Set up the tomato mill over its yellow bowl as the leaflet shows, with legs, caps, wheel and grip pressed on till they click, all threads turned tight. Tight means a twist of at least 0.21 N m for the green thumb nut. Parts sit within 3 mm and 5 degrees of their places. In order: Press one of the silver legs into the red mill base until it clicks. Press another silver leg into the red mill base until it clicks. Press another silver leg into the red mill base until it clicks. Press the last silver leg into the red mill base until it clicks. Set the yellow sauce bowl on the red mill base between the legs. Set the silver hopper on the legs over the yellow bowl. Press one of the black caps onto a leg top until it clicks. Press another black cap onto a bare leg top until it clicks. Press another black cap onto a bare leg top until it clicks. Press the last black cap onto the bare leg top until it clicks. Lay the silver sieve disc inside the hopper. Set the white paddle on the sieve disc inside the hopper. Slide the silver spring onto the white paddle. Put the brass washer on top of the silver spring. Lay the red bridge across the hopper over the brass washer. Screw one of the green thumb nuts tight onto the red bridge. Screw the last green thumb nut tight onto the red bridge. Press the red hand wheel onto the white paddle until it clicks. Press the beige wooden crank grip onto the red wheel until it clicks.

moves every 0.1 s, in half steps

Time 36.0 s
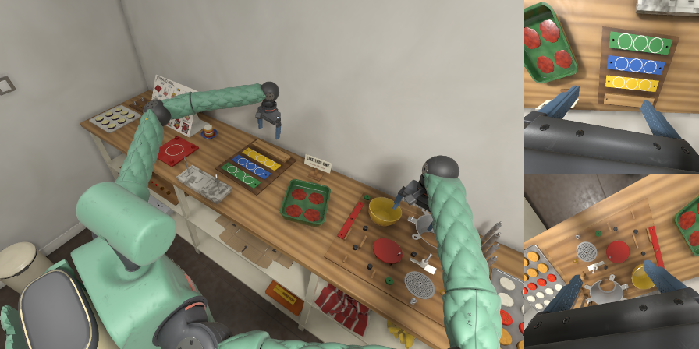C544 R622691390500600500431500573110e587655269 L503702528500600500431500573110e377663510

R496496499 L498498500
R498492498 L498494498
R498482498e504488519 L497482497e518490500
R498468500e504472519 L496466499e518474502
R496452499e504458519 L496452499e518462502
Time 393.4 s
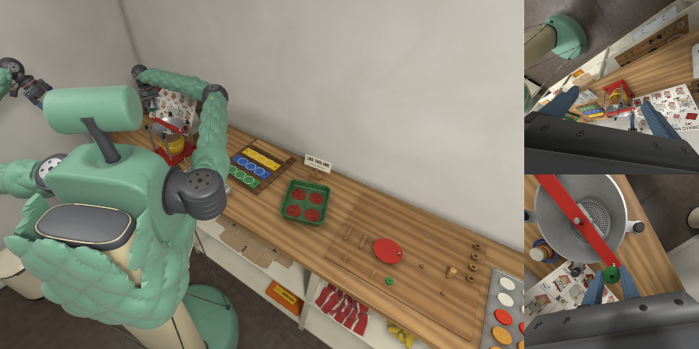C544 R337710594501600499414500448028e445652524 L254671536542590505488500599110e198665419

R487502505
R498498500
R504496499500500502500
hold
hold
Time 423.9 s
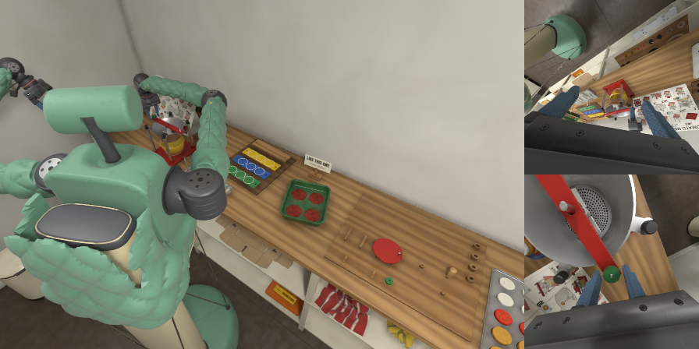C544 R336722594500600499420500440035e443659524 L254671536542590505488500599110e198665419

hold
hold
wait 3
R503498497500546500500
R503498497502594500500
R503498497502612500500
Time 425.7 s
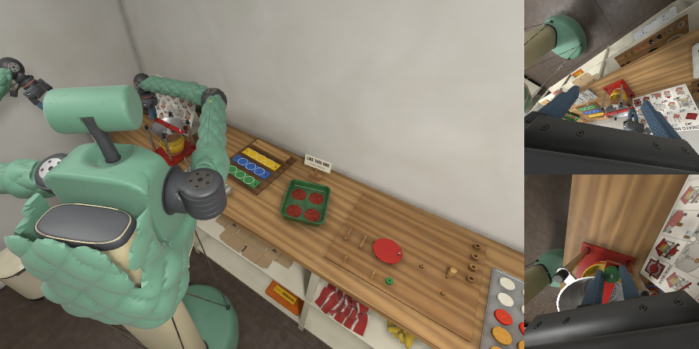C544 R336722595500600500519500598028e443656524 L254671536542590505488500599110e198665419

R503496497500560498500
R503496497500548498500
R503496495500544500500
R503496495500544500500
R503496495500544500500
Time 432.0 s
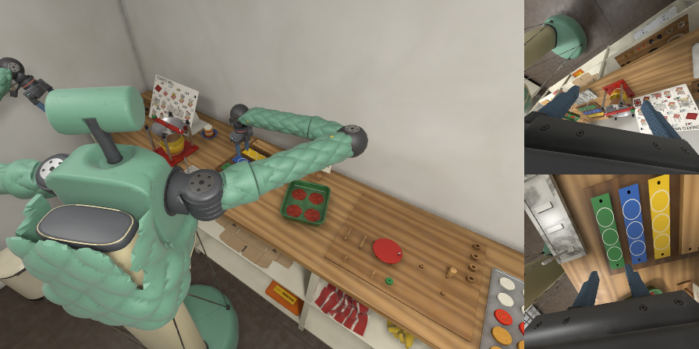C544 R473722513500600500565500576046e577654442 L254671536542590505488500599110e198665419

R590514434498484498500e542512392
R590514432500484498500e537516383
R589516431500484500500e532518378
R591516430500484500500e525518374
R587514429500484500500
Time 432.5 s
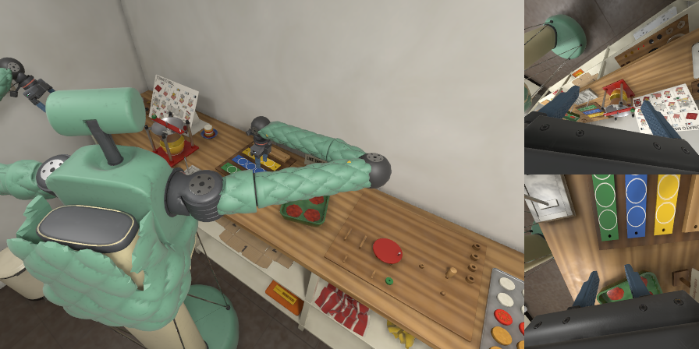C544 R496727495500600500553500585046e586658408 L254671536542590505488500599110e198666419

R587516427498484500500
R585514428498484500500
R587514427500484500500
R588516425500486500500
R586516424500486500500
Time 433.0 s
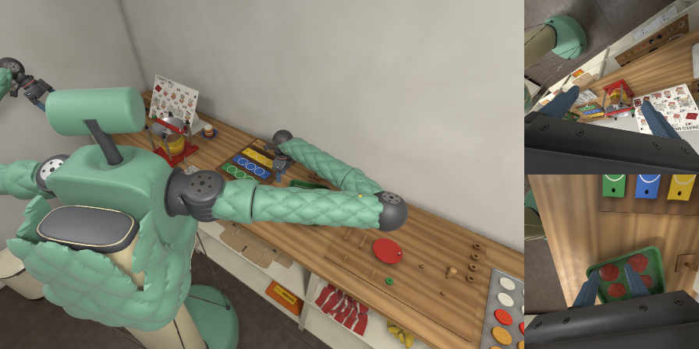C544 R519731476500600500541500591046e587663371 L254671536542590505488500599110e198666419

R585516426500484500500
R583516428500482498500
R586516424500484498500e463512386
R584516424500484500500e459516389
R584516424500484500500e456514392
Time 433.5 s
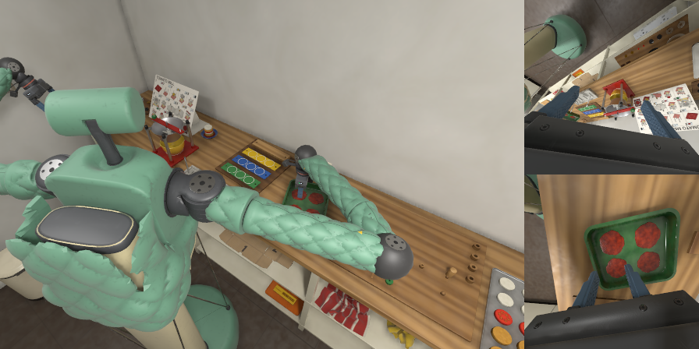C544 R539735459500600500528500596046e578667337 L255671536542590505488500599110e198665420

R582516422500484500500e453504404
R580516423498486500500e455502415
R580516421500484500500e451498416
R578520421500484500500e451500424
R578522421500484498500e452498430
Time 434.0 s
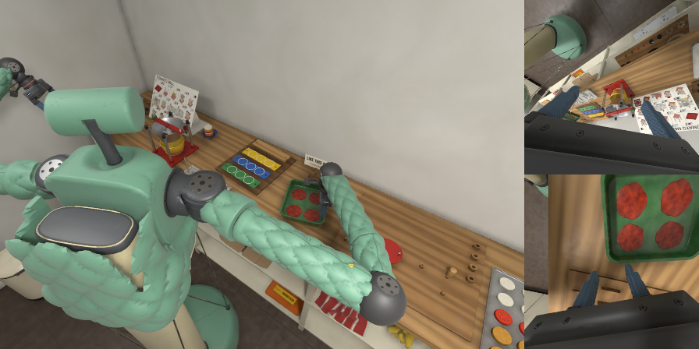C544 R562740437499600500512500599046e564667312 L255671535542590505488500599110e198665420

R579524419500484498500e452494437
R577526418500484500500e455494443
R575524420500486500500e459494452
R575526420500484500500e461496455
R573526418500484498500e462492459
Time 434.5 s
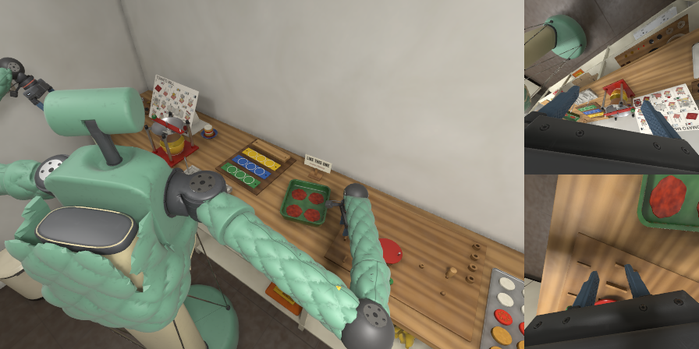C544 R582748415499600500497500600046e551666296 L255671535542590505488500599110e198665420

R571524419498484498500e466496466
R571524417498484500500e470494469
R573526416500484500500e473494474
R574526414500484500500e474498476
R573522418500484498500e476500478
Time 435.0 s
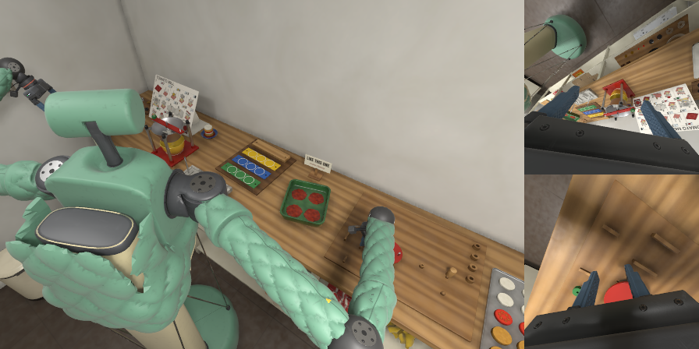C544 R601755394499600500482500598046e543665288 L255671536542590505488500599110e198666420

R572526415500484498500e483502486
R569526419500486500500e485502486
R560522429500488500500e493506494
R549516445500490500500e497502497
R533512460498492498500e497504497
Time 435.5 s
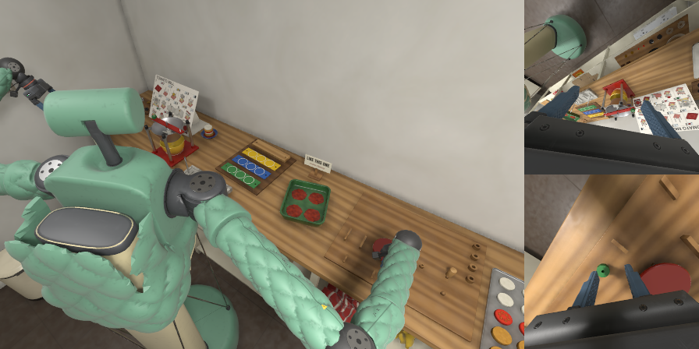C544 R617761375499600500471500596046e540666285 L255671535542591505488500599110e198665420

R522504474500494498500
R509502488500498500500
hold
hold
hold
hold
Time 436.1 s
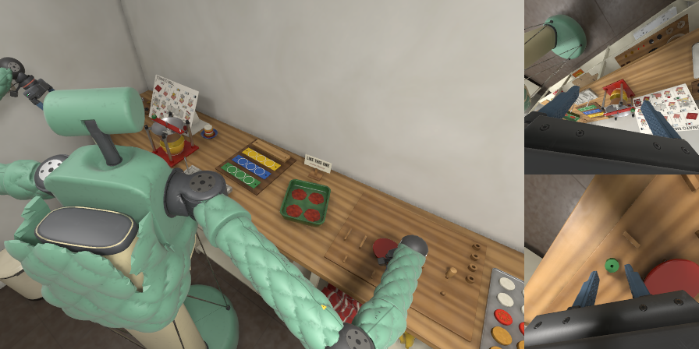C544 R621762371500600500468500595046e540666285 L255671536542591505488500599110e198665420

hold
R498500500
R498500502
R498500500
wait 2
R500510498
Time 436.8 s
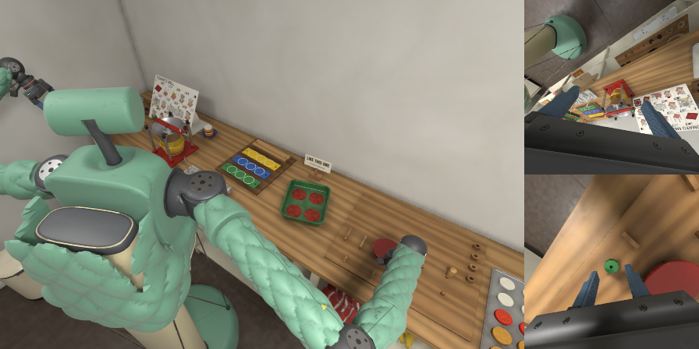C544 R621762371500600500468500595046e540666285 L255671536542591505488500599110e198665420

R500520498
R500530500e505514505
R500534500e505516505
R498530498e505512505
R500518498e500506500
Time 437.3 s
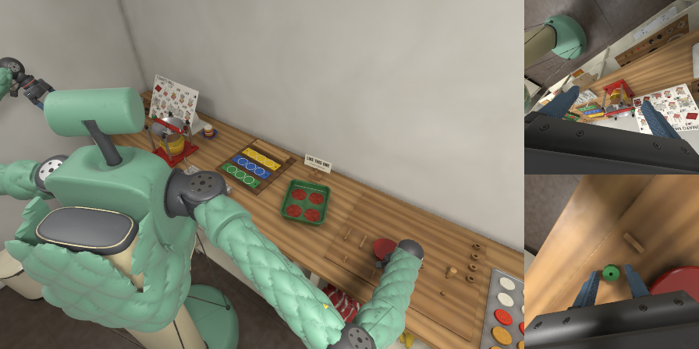C544 R621770371500600500468500595046e541669286 L255671536542591505488500599110e198665420

R500508498e500502500
hold
hold
R498498500500500500460
R500498500500500500460
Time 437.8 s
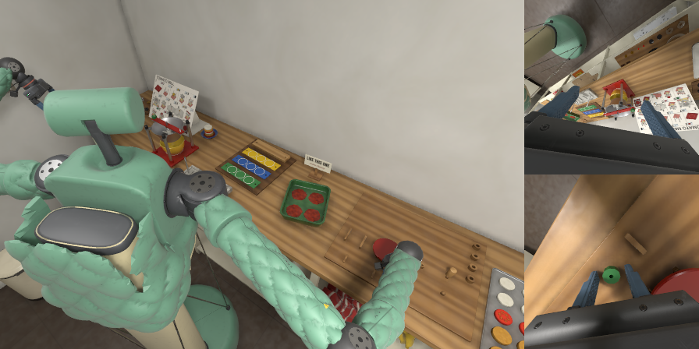C544 R621771371500600500468500595046e541669287 L255671536542591505488500599110e198665420

R500498498500500500460
R500498498500500500473
hold
hold
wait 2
R500484498
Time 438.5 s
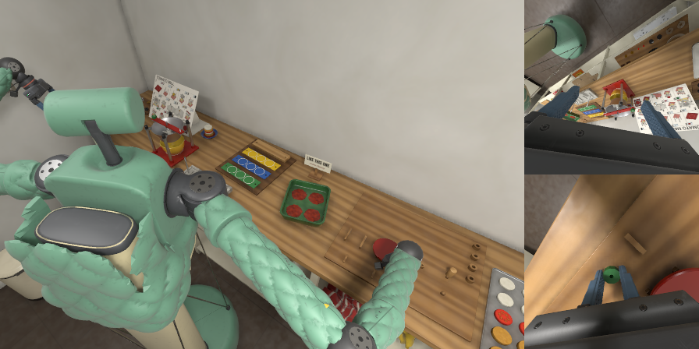C544 R621771371500600500468500595027e541669287 L255671536542591505488500599110e198665420

R498468500
R490448506500498500500e491486492
R479436520500494500500e486486487
R460442544500488500500e498482498
R441458567500482500500e507484506
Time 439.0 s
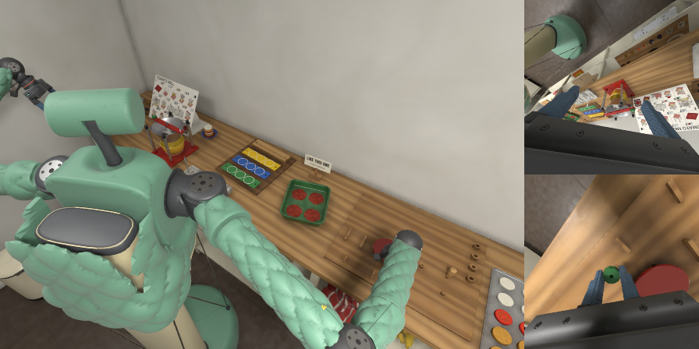C544 R618760375500600500465500594027e540665285 L255671535542591505488500599110e198665420

R432466579500480500500e515488514
R431470581502480500500e519490516
R432472579502478502500e521494519 Le500500500
R429470581500478502500e526494522
R430470579500478500500e529494527
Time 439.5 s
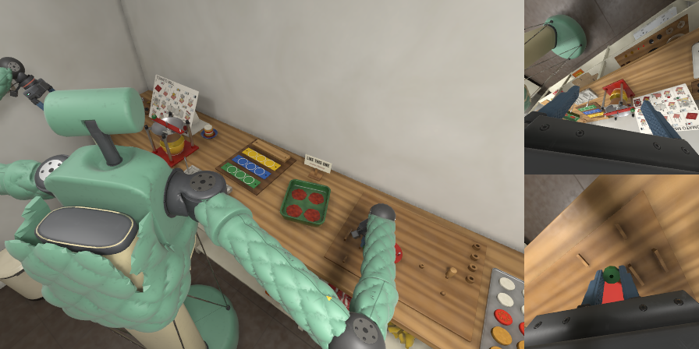C544 R598750398500600499446501584027e545662290 L255671536542590505488500599110e198665420

R428470579502478500500e532502533
R430468577502478502500e534500534
R430470577500480502500e540500541
R428470579500480500500e543498546
R426470576500478500500e543502548
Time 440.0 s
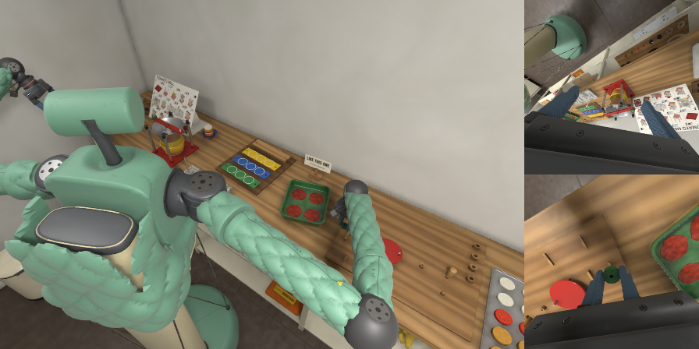C544 R579742420500600500431501572027e555662300 L255671536542591505488500599110e198665420

R427472574500480500500e545502555
R422474575502482500500e548502563
R423478573502482502500e549504568
R423480571500480502500e551506575
R421480573500480500500e553504585
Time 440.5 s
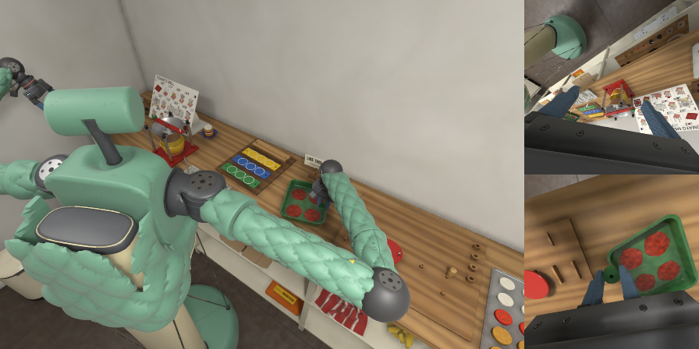C544 R558736440500600500419500558027e567662316 L255671536542590505488500599110e198665420

R419482573500480500500e553502595
R419480573502478502500e550500601
R419480571502478502500e547502606
R418480568500478500500e545504612
R418482568500478500500
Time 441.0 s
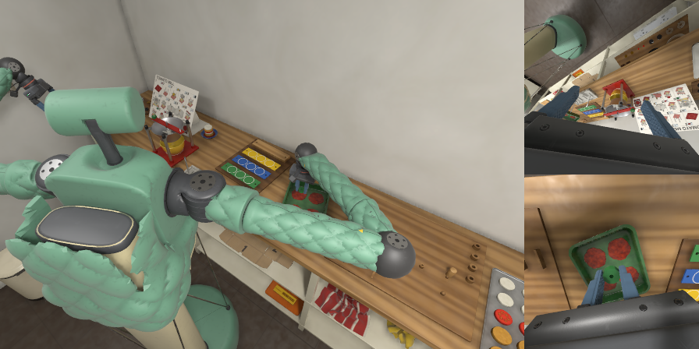C544 R539732458500600500410500543027e580663343 L255671536542591505488500599110e198665420

R418482568500480500500
R418480568502480502500
R418480568502478502500
R416480568500478500500
R412480567500478500500
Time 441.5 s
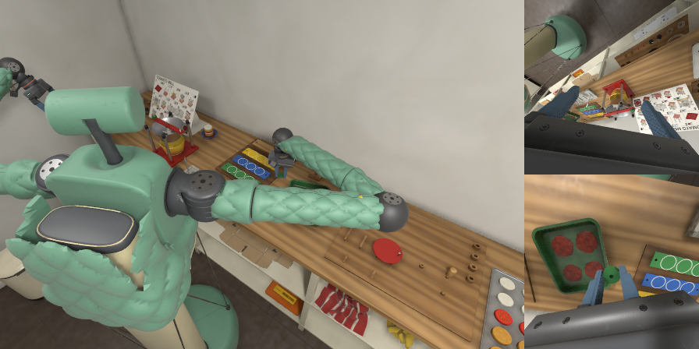C544 R514727479500600499403500523027e587662377 L254671536542591505488500599110e198665419

R414480565500480500500
R413480563502480502500e495490644
R413480563502480502500e485484644 Le499494504
R413480563502478500500
R413482561500478500500
